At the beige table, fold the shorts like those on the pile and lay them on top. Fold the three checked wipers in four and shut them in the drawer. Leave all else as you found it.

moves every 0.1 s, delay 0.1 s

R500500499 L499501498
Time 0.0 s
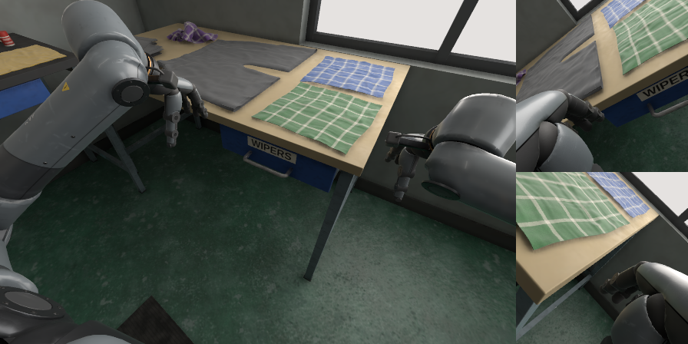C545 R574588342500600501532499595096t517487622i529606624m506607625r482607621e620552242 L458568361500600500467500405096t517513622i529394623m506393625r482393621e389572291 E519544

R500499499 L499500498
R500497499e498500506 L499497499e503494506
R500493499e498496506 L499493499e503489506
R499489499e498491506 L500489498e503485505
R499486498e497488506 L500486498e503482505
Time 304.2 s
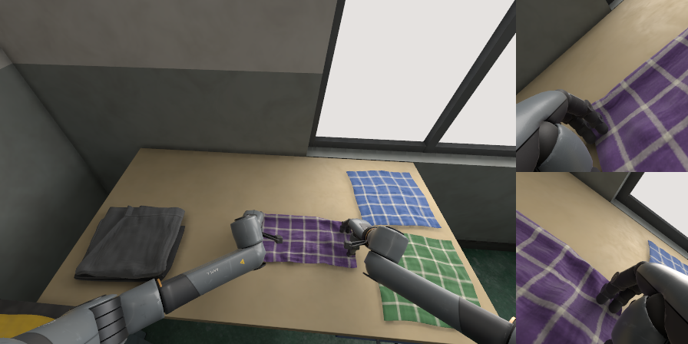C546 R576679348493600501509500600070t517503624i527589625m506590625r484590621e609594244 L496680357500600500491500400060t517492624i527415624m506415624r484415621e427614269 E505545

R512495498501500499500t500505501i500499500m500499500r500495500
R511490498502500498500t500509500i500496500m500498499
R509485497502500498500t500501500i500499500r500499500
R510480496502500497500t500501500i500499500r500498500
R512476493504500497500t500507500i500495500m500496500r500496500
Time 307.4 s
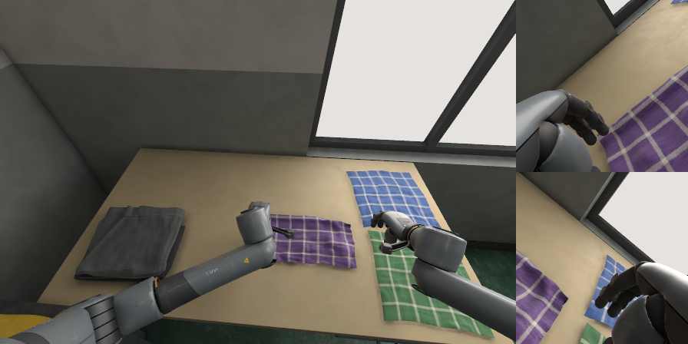C546 R588652338501599511509489599053t517513624i527582625m506583624r484583621e622574229 L503661352500600504491504400056t517489624i527417625m506416625r484416621e426614269 E505545

R499496494i500501500 L529482486r500501500e522499510
R499496495499500500500t500498500 L534484485501500500500e528499511
R500497495t500499500r500499500 L540486483502500500500i500501500m500501500e531497513
R500497494 L544487482e531492521
R500497495499501500500 L536490486501500500500e525490520
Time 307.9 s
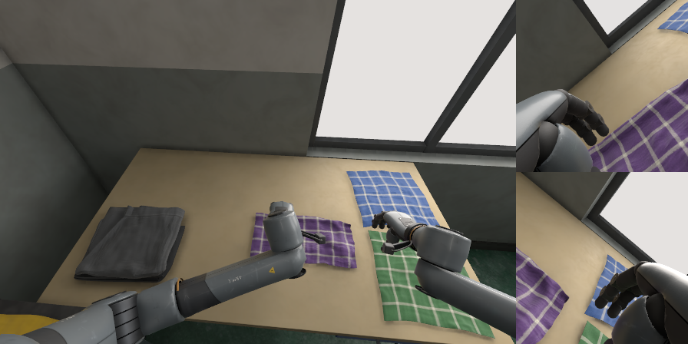C546 R588650336501600509509490599055t517511624i527582625m506582624r484583621e623571228 L520651345500600507491507401055t517489624i527418624m506417625r484417621e436615272 E505545

L517495492
R500500498500500500500 L503500497
hold
hold
hold
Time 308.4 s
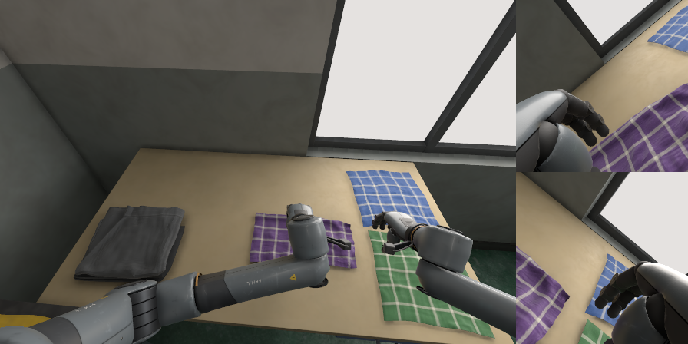C546 R588649335501600509509491599054t517511623i527582625m506582624r484582621e623570228 L529649341500600508491508401054t517489624i527418624m506418625r484417621e442613276 E505545

hold
B500500505
B499500514
B498500526
R499500498 B497500536
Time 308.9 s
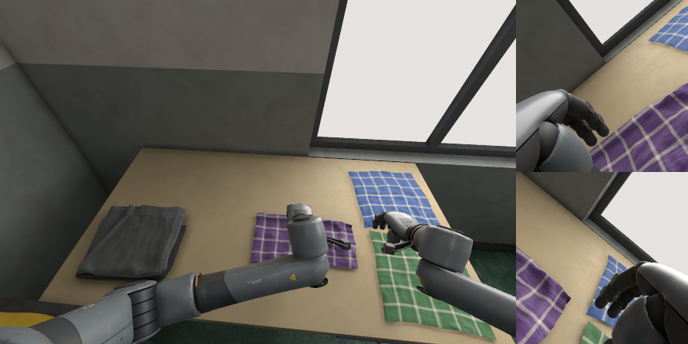C546 R587649336501600509509491599054t517511623i527582625m506582624r484582621e623570228 L529649341500600508491508401054t517489624i527418624m506418625r484417621e442613276 E505545

L498500499 B496500545
R499500499 B495500552
B495500560
L499501498 B494500566
R500501498 B493500572
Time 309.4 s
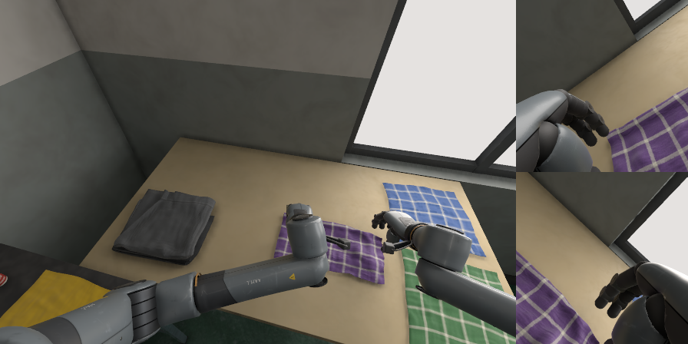C546 R587649336501600509509491599054t517511623i527582625m506582624r484582621e623570228 L529649341500600508491508401054t517489624i527418624m506418625r484417621e442613276 E505545

B493500577
L499500498 B493500581
L499500499 B493500583
B493500583
R500500498 B493500582
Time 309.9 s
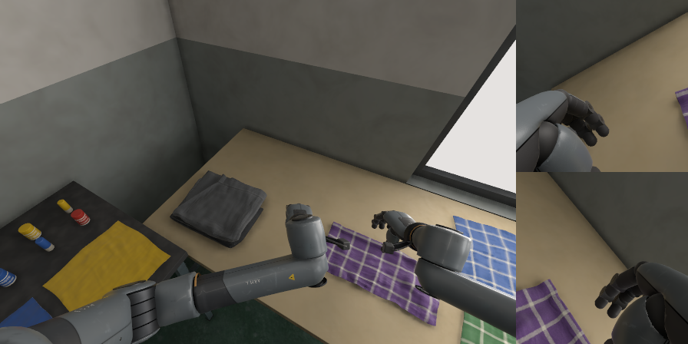C546 R587649336501600509509491599054t517511623i527582625m506582624r484582621e623570228 L528649341500600508491508401054t517489624i527418624m506418625r484417621e442613275 E505545

B492500579
B493500576
B494500572
B495500567
B495500560
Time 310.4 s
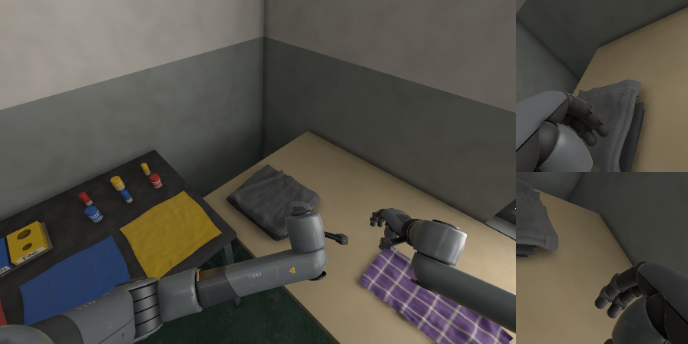C545 R587649340501600508509492599054t517511623i527582625m506582624r484582621e622572237 L529649346500600508491508401054t517489624i527418624m506418625r484417621e441612279 E505545

R499498494 B494500554
R499498491 B495500546
L499496489 B496500534
L501497492 B497501522
R503502496 B499501511
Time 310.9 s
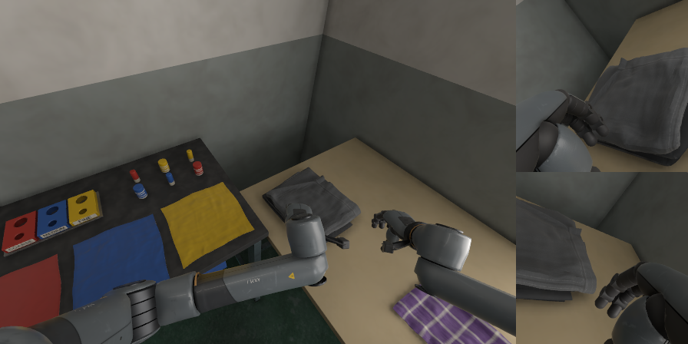C546 R588648336501600509509491599054t517511623i527582625m506582624r484582621e624570230 L529648342501600508491508401054t517489624i527418624m506418625r484417621e442613276 E505545

L502502501 B498501503
B490501499
B478501499
B465501502
B454500505
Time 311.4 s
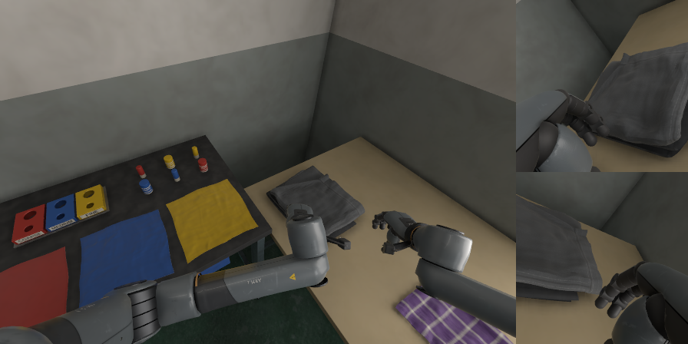C546 R587650335501600508509492599054t517511623i527582625m506582624r484582621e623570226 L529649340500600507491507401054t517489624i527418624m506418625r484417621e442613273 E505545

R501498494 B445500506
B440500506
B436499505
B435499505
B437499504
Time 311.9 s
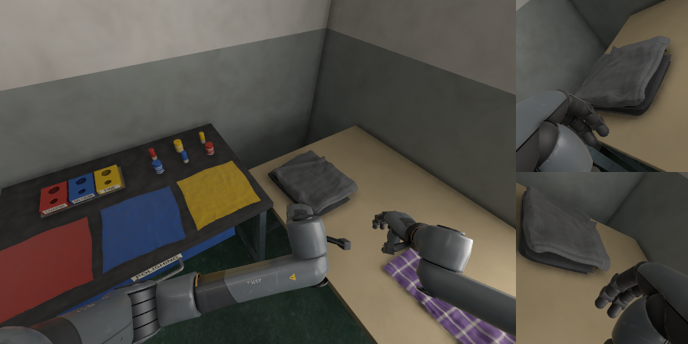C546 R588649335501600509509491599054t517511623i527582625m506582624r484582621e623570228 L529649341500600508491508401054t517489624i527418624m506418625r484417621e442613275 E505545

B440499504
B447499502
B457499501
B469499500
L500503502500500500500 B481499500
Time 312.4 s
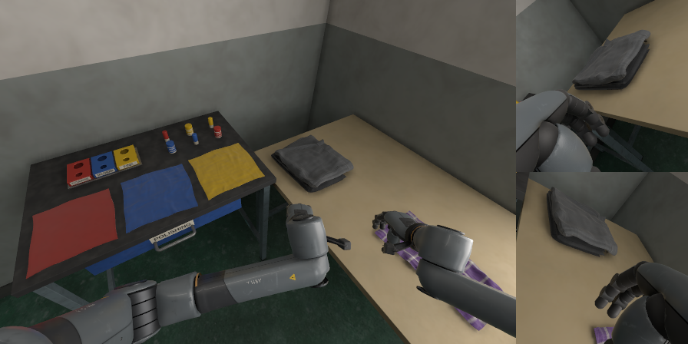C546 R588648336501600509509491599054t517511623i527582625m506582624r484582621e623570229 L529648342500600509491509401054t517489624i527418624m506418625r484417621e442613277 E505545

L500503502 B493499498
B499499493
B499499483
B497499471
R502500494 L501499496 B496499460
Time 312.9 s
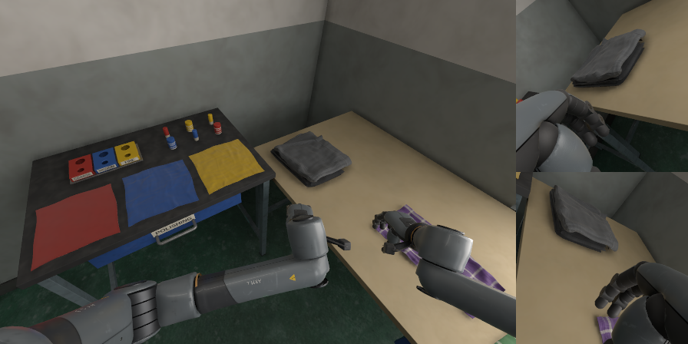C546 R588649335501600508509492599054t517511623i527582625m506582624r484582621e623570227 L529649341501600508491508401054t517489624i527418624m506418625r484417621e442613274 E505545

B495499451
L501500498 B494499444
B493500438
R501500498 L500501499 B493500432
B492500426
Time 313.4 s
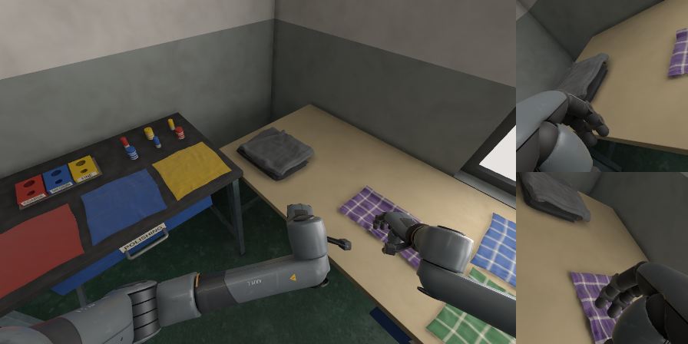C546 R588649335501600509509491599054t517511623i527582625m506582624r484582621e623570227 L529649341501600508491508401054t517489624i527418624m506418625r484417621e442613275 E505545

B491500421
B491500417
B490500415
L496502500 B489500409
L491501498500501499500 B489500410
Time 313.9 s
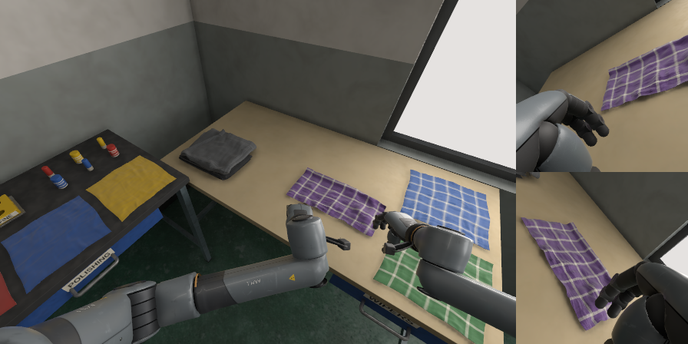C546 R585650335500600509509491599054t517511623i527582625m506582624r484582621e617570228 L526649341500600508491508401054t517489624i527418624m506418625r484417621e435614275 E505545

L486498496 B490500416
B491500424
B493500430
B495500437
B495500445
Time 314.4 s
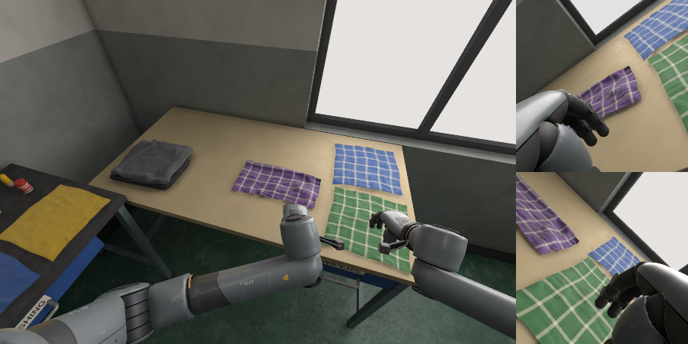C546 R586647336502600509509491599054t517511623i527582625m506582624r484582621e625571229 L528648342502600508491509401054t517489624i527418624m506418625r484417621e442613276 E505545

L513502498 B495500452
R504501496 B496499461
R493497497 B497499473
L490500500500499499500 B498499486
R495500501
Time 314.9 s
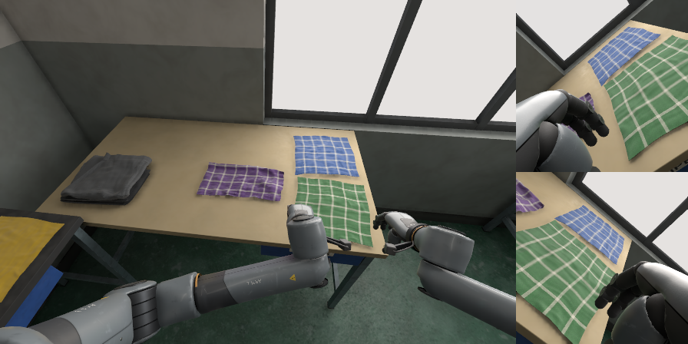C546 R587649336500600509509491599054t517511623i527582625m506582624r484582621e623570228 L529648341500600508491508401054t517489624i527418624m506418625r484417621e441613276 E505545

hold
hold
hold
hold
hold
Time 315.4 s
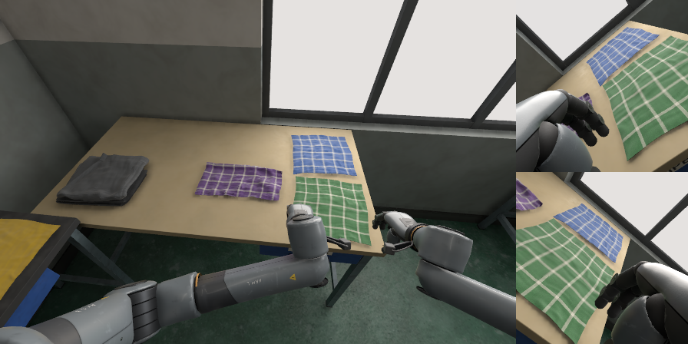C546 R587649335500600509509491599054t517511623i527582625m506582624r484582621e622570228 L529649341500600508491508401054t517489624i527418624m506418625r484417621e441613275 E505545

hold
hold
hold
hold
R498500498 B500500500 E497501
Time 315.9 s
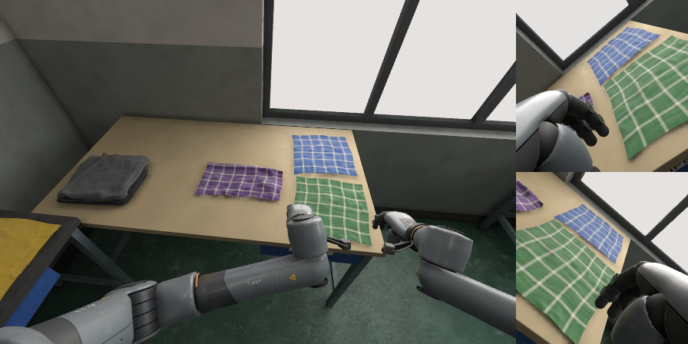C546 R587649335501600509509491599054t517511623i527582625m506582624r484582621e623570228 L529649341500600508491508401054t517489624i527418624m506418625r484417621e442613275 E505545

R499500498 E480508
E453517
L500500499 E431525
E429526
E448519
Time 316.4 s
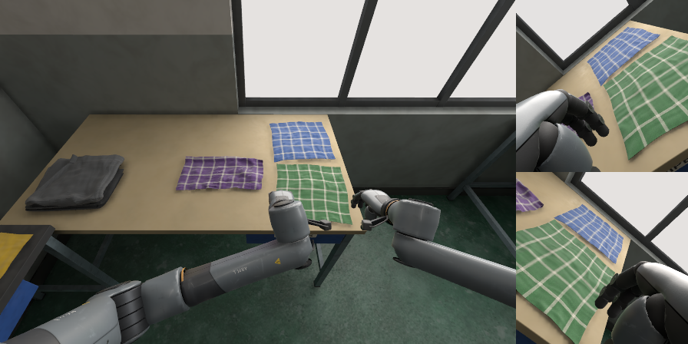C549 R571648349499600509494491599054t517511623i527582625m506582624r484582621e622569248 L512648345499600508506508401054t517489624i527418624m506418625r484417621e436612267 E496548

hold
hold
hold
hold
hold
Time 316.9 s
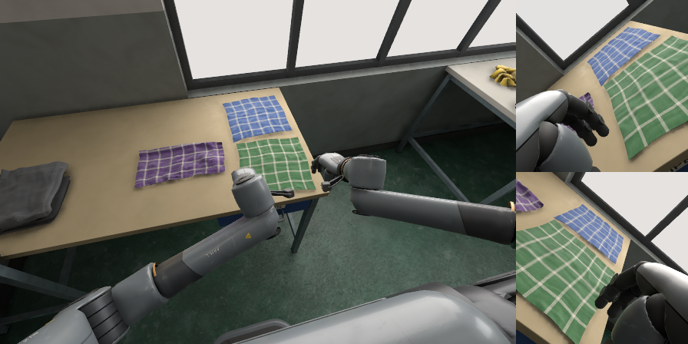C553 R549647361498600508476491597054t517511623i527582625m506582624r484582621e618568271 L492646347498600508524508403054t517489624i527418624m506418625r484417621e431611257 E486552

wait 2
B507500500
B519500499
B533500499
B545500503
B554501504
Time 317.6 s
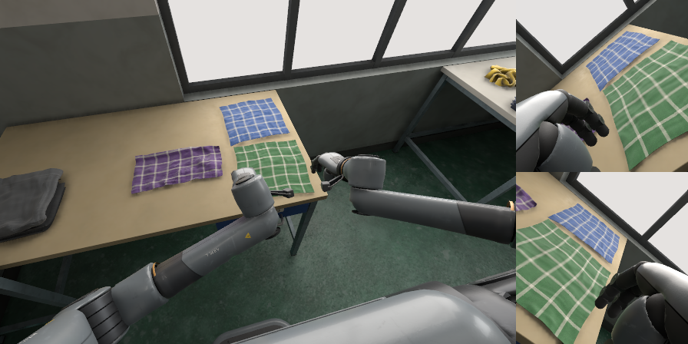C552 R548646362498600509476491597054t517511623i527582625m506582624r484582621e617568273 L491646348498600509524509403054t517489624i527418624m506418625r484417621e430611259 E486552

B559501502
B560501500
B555501499
B547501498
B536501499
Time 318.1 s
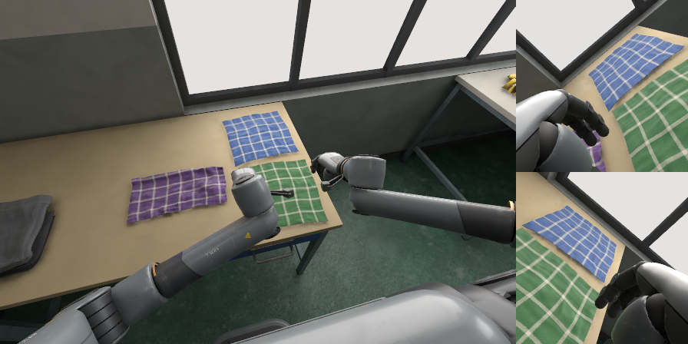C553 R549647361498600508476491597054t517511623i527582625m506582624r484582621e618568270 L492647347498600508524508403054t517489624i527418624m506418625r484417621e431611256 E486552

B523501499
hold
hold
hold
hold
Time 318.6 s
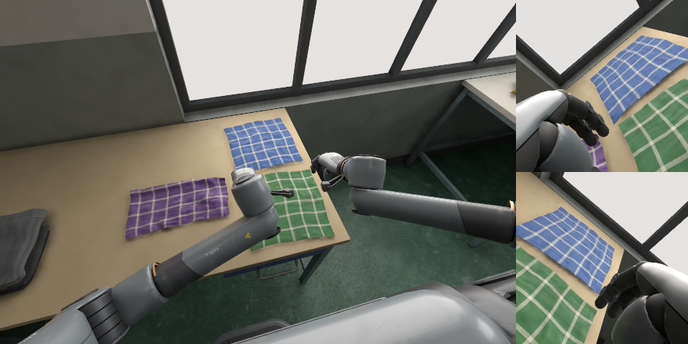C553 R549647361498600508476492597054t517511623i527582625m506582624r484582621e618568271 L492646347498600508524508403054t517489624i527418624m506418625r484417621e431611256 E486552

hold
hold
hold
hold
hold
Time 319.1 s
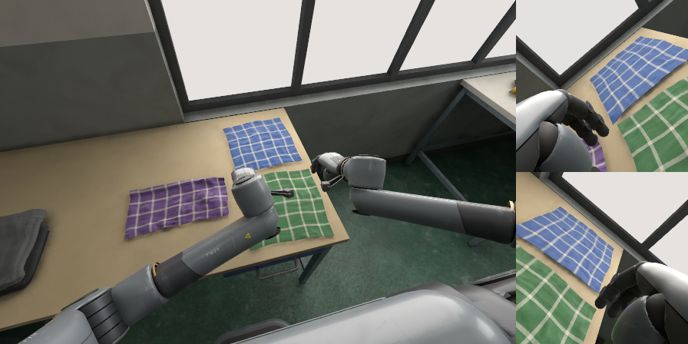C553 R549647361498600508476491597054t517511623i527582625m506582624r484582621e618568271 L492646347498600508524508403054t517489624i527418624m506418625r484417621e431611257 E486552

hold
R499510499499501500500 L500510501499501500500 B500500500
R499519498498502500500 L501519502498502500500
R499523498498502499500 L502524502498502499500
R500523498498502499500 L503524503498502499500
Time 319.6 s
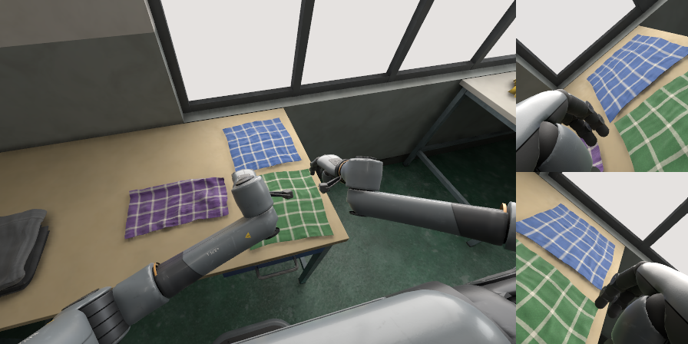C553 R548651361498600507477493597054t517511623i527582625m506582624r484582621e617571271 L492650348498600506523507403054t517489624i527418624m506418625r484417621e431611257 E486552

R500523498498502500500 L502523503498502499500
R500523498498502500500 L502522503498502500500
R499522499498502499500 L502523502498502500500
R499522499498502499500 L502523502498502499500
R500523498498502499500 L502523503498502499500
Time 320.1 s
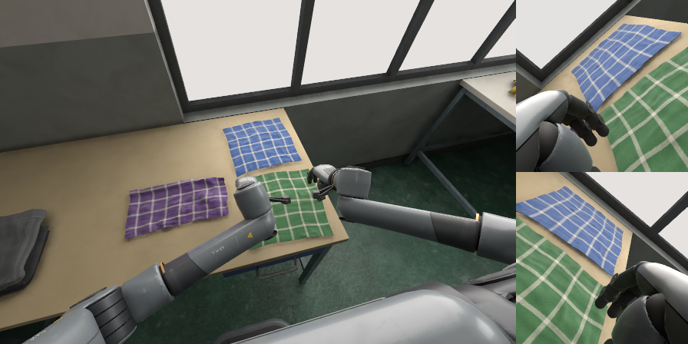C553 R548663361499600503481497598054t517511623i527582625m506582624r484582621e612580272 L493663350499600502519502402054t517489624i527418624m506418625r484417621e434611257 E486552

R500521498498502500500 L502521503e508494512
R500513498499501500500 L501513501500501500500
hold
hold
hold
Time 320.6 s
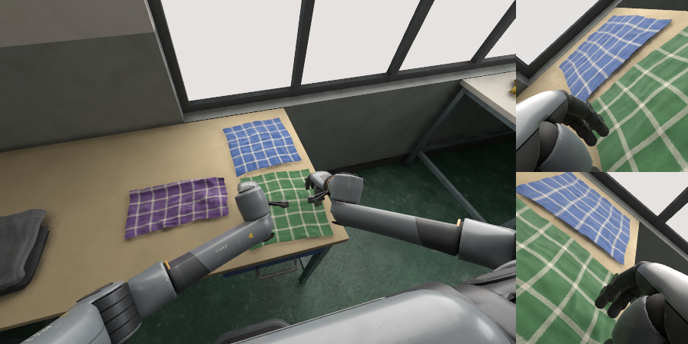C553 R547671361500600500483500599054t517511623i527582625m506582624r484582621e609585272 L494671352500600500517500401054t517489624i527418624m506418625r484417621e436610259 E486552

hold
hold
R503506499 L500506501
R505511499 L500511504
R505512499 L501512504
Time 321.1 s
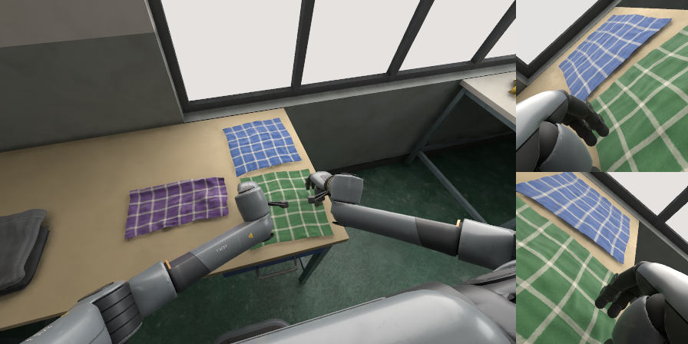C553 R548672361500600500483500599054t517511623i527582625m506582624r484582621e609586273 L494672352500600500517500401054t517489624i527418624m506418625r484417621e436610259 E486552

R503511499 L501510502
R502509499 L500508500
R501508498e491505511 L500507499
R500506498 L500506499
R500505499 L500505499
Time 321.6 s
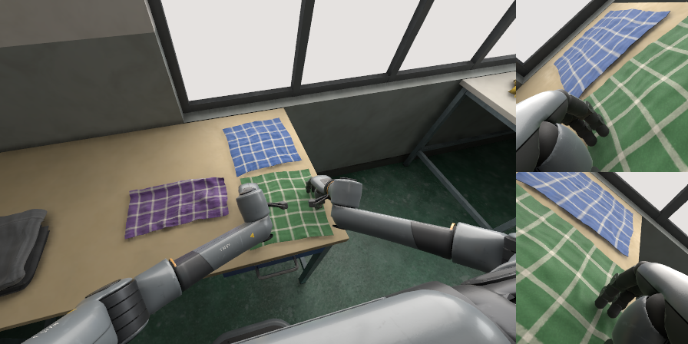C553 R549677361500600500483500599054t517511623i527582625m506582624r484582621e607588272 L494677354500600500517500401054t517489624i527418624m506418625r484417621e439610260 E486552

L500503498
hold
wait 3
R501501498
R501502498 L500501499
R501503498 L500503498
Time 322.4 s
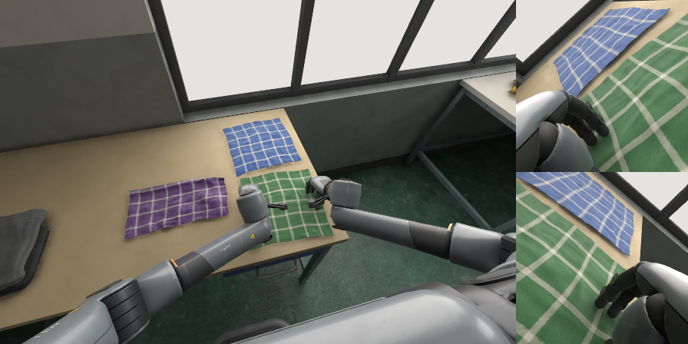C553 R549678361500600500483500599054t517511623i527582625m506582624r484582621e607589272 L494678354500600500517500402054t517489624i527418624m506418625r484417621e439610260 E486552

L500503498
hold
R500503499
hold
Lt499499500
R501503498
L500504498
R501504498 Lm500499500
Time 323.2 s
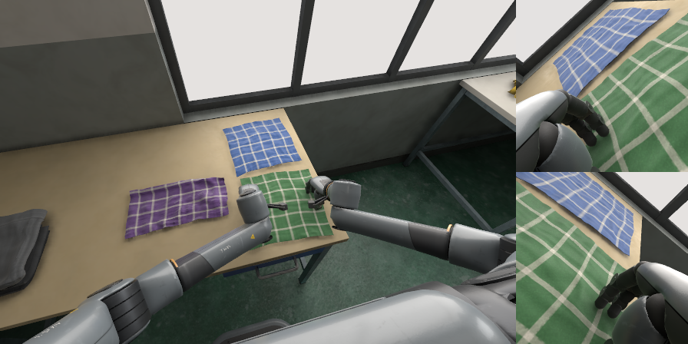C553 R549678362500600501483499599054t517511623i527582625m506582624r484582621e607589273 L494678354500600501517501402054t516489624i527418624m506418625r484417621e439610261 E486552

Rm500500501
hold
L499504499
Rm500501501 Lt501500500
Rt500503500i500499500m500499500r500495500 Lt501498500i500501500r500505500
Rt500508500i500496500m500498500r501494500 Lt501492500i500504500m500502500r501506500
Rt501513499i499493499m500496499 Lt501487499i499507500m500503500
Rt501512499i499493500m500495500r500497500 Lt501486499i499508500m500504500r500503500
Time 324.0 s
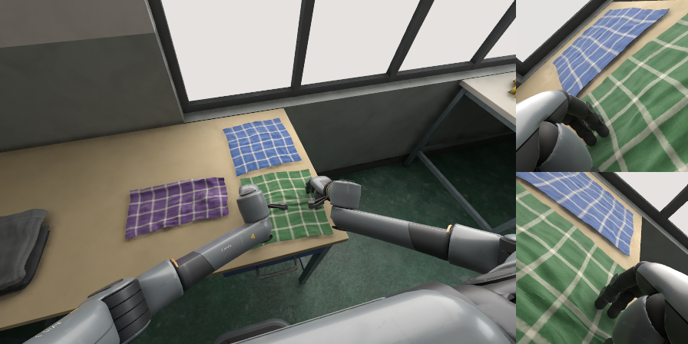C553 R549678362500600501483499599045t517518623i526579625m506580624r485577621e607589273 L494678355500600501517501401047t517484623i526422625m506419624r485423621e440610261 E486552

Rt500507499i500495500m500496500r500496500 Lm500504500r500504500
Rt500502500i500497500m500496500r500495500 L499504498499500500500t500496500i500504500m500504500r500505500
Ri500497500r500495500 Lt499500500i500503500m500504500r501506500
Rt500498501m500498500r500496500 Lt500502500
Ri500499500r500498500
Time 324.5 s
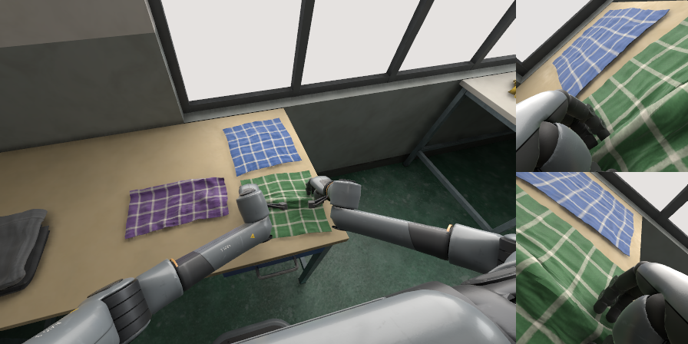C553 R549678362500600501483499599034t517524623i526574624m506574624r485571621e607589273 L494678355501600501517501401033t517475623i526426625m506425624r485429621e440610261 E486552

Rt500496500i500501500m500501500r500503500 Lt500505500i500499500m500499500r500497500
Rt500494500i500503500m500503500r499507500 Lt500507501i500497500m500497501r499493500
Rt500493500i500503500r499507500 Lt500507501i500496500r499493500
Rt500494501i500503501m500503501 Li500496501m500497501
Ri500503501 Lt500504500i500496500
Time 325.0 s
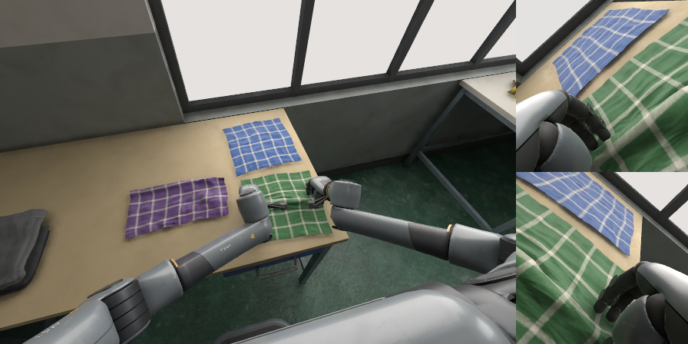C553 R549678362500600500483499599041t517518623i526575624m506576624r485577621e607589273 L494678355500600501517501401040t517481623i526424624m506424624r485423621e440610261 E486552

Rt499497501i500503501m500502501 Lt499504500i500497500m500497500
R501504499i500503500
Rt500504500i500498500m500499500r500495500 Lt500497500i500501500m500500501r500505500
Rt501509499i500495499m500498500r501493500 Lt500492499i500504500m500502500r501506500
Rt501513498i499493499m500497499 Lt501486498i499507499m500504499
Rt501511498i499494499m500497499 Lt501486498i499508499m500505499
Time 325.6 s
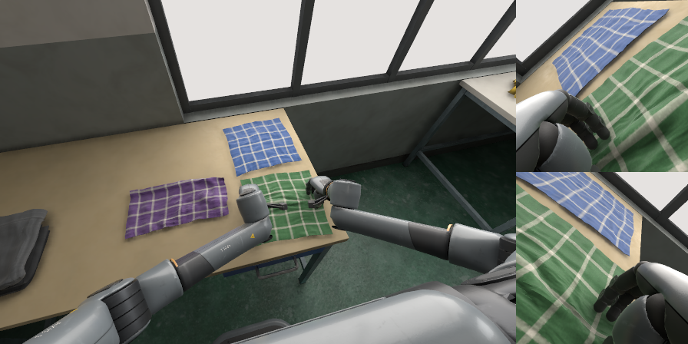C553 R549678362500600500483500599042t517518624i526575625m506577625r485573621e607589273 L494678355500600501517500401042t517482623i526423624m506423624r485427621e440610261 E486552

Rt500510498i499494499m500496499r500497500 Lt501486498i499509499m500505500r500502500
Rt500505499m500497500r500497500 Lt500492498m500504500r500503500
Rt500507499i500494499m500496500r500497500 Lt500494499i500506500m500505500r500505500
Rt500504499m500497500r500497500 Lt500499500i500503500r500505500
Rt501508498i499494499m500496500r500497500 Li500502500m500503500r500504500
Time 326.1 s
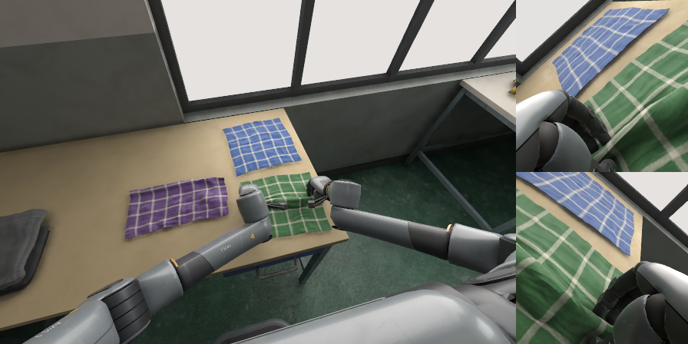C553 R549679362500600500483500599021t517531622i525567623m506571623r486568621e606589273 L494679354500600501517500401015t518464620i525434623m506431623r485431621e440610261 E486552

Rt500505499m500497500r500497500 Lt500501501r500504500
Rt501509498i499493499m500496500r500497500 Lt500499500i500503500m500502500
Rm500496500r500497500 Lt500498500
Rt501509497i499493499m500495500r500497500 Lt501492498i500506499m500504500r500502500
Rt500505498r500497500 Lt501490497i500506498m500504499
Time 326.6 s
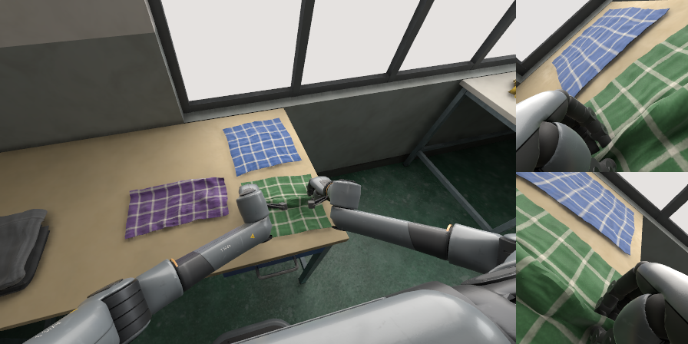C553 R549679361500600500483500599003t518542619i525558622m506564623r486563621e606589273 L494679354501600500517500401011t518463621i525437623m506435623r486437621e440610261 E486552

Rt500507498i500494499m500496500r500497500 Lt501486495i499509498m500506499r500502500
Rr500497500 Lr500502500
Rt501511496i499492497m500496499r500497500 Lt501488495i499510497m500505499r500502500
Rt501511496i499491497m500496499r500497500 Lt502488495i499511496m500505499r500503500
Rt502515494i499489496m500495499 Lt502487495i499512496r500503500
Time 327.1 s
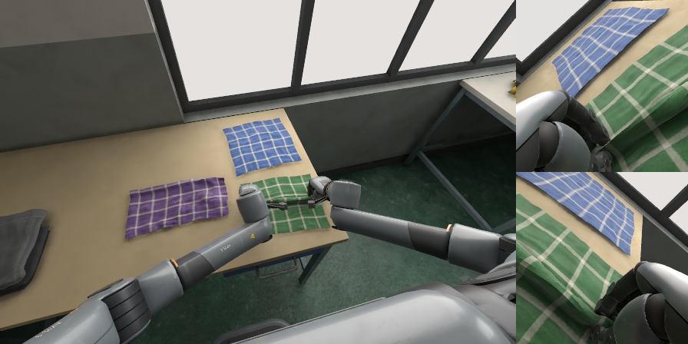C553 R549679362500600500483500599000t518543620i524558623m506560623r486559621e606589273 L494679354500600500517500401000t517455619i525440623m506441622r486440621e440610261 E486552

Ri499488496r500498500 Lm500505499
Rt502516493i499487495m500494498 Lt503486494i499513495r500502500
Rt502517492i499486495r500498500 Li499514495m500506498r500502500
Rm500494498
Rt502518492 Lt503485494
Rr500499500 Lm500506498
Ri499486495m500494498 Lt503485493i499515495r500501500
Rt502519492r500499500 Lt503485493
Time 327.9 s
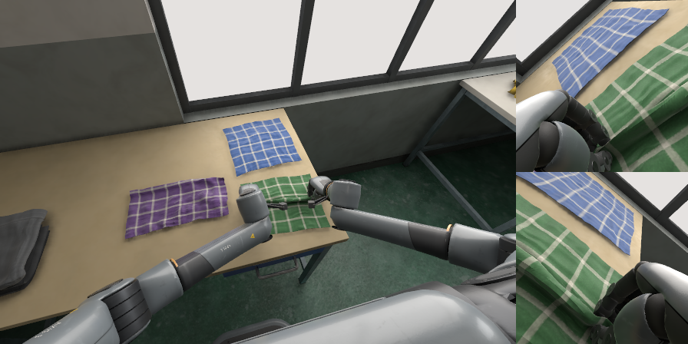C553 R549679362500600500483500599000t518543621i524557624m506557624r487554621e607589273 L494679355501600500517500401000t517454620i525440624m506442624r487445621e440610261 E486552

Ri499485494 Lm500507497r500501500
Ri499485494m500494497r500499500 Lt503484492i499516494r500501500
Rt503520491i499484494m500493497r500498500
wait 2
Rt503521490
R501502498m500493497 L499502498
R501498498 L499498498
R501493499i499484493 L499493499
R501488499 L499489499
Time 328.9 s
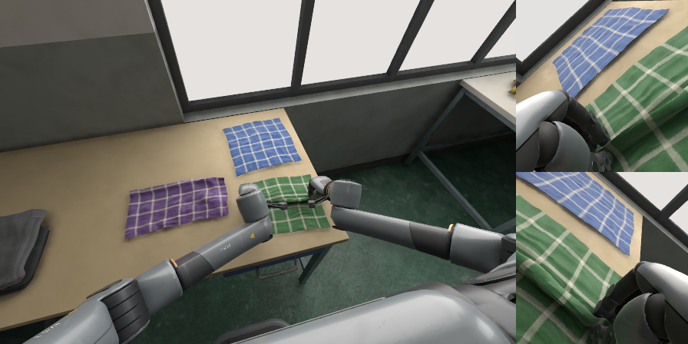C553 R549678361500600500483500599000t517543621i524557625m506556624r487552621e607589272 L494678354500600500517500401000t517454620i525440624m506442624r487446621e439610260 E486552

R500484499 L499485498
R500481499502500500500 L499481497502500501500
R500478502 L499477498503499501500
R500475503502499500500 L498474498
R500473504502499501500 L498472498502499500500e494495508
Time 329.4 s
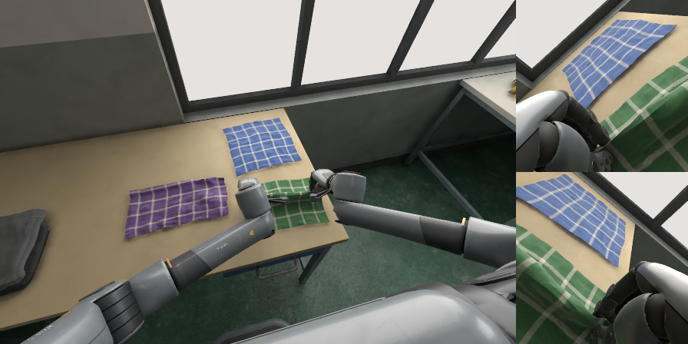C553 R549667362500600502483498598000t517543621i524557625m506556624r487552621e610584272 L494667354500600503518503402000t517454620i525440624m506442624r487446621e437610260 E486552

R500472503503499501500 L498472498502499501500
R499471504 L498471499502499501500
R499471504502499500500 L498470499502499501500
R499469505502498500500e500484515 L498470499502498500500
R499469505501497500500 L498469500502497500500
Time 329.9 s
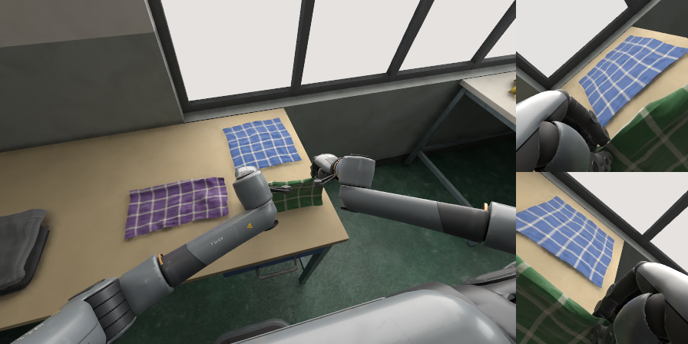C553 R548651365499600506480494598000t517543621i524557625m506556624r487552621e614575274 L493651354499600506520506402000t517454620i525440624m506442624r487446621e433609260 E486552

R499472504501498500500 L498472500501497501500
R499480503502498501500 L499479499501498501500
R500488501 L499488499
L499496499501499500500
hold
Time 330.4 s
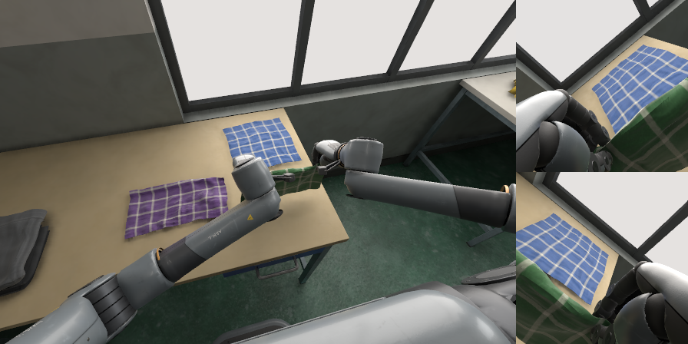C553 R546640368498600508477491597000t517543621i524557625m506556624r487552621e616566275 L492640354498600508523508403000t517454620i525440624m506442624r487446621e433608262 E486552

hold
L500501498
R502501498
hold
hold
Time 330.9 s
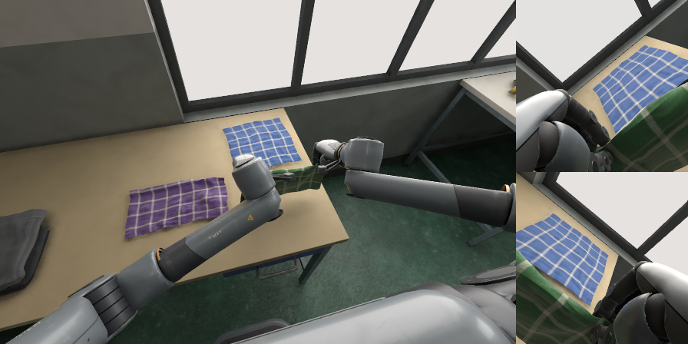C553 R546640368498600508477491597000t517543621i524557625m506556624r487552621e616566275 L492640354498600508524509403000t517454620i525440624m506442624r487446621e433608262 E486552

hold
hold
hold
hold
hold
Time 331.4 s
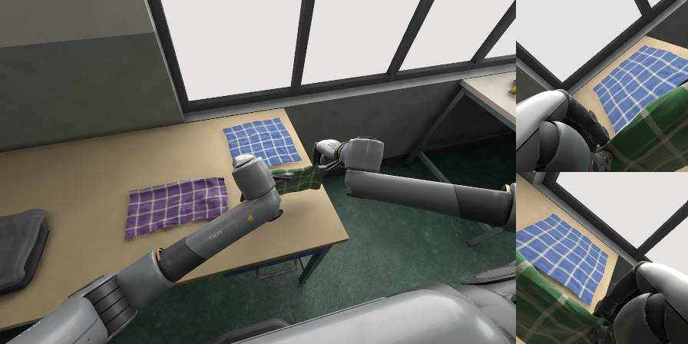C553 R547640368498600508477491597000t517543621i524557625m506556624r487552621e616566275 L492640354498600508524509403000t517454620i525440624m506442624r487446621e433608262 E486552

hold
hold
hold
hold
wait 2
R502508496506500501500 L500508496506500502500
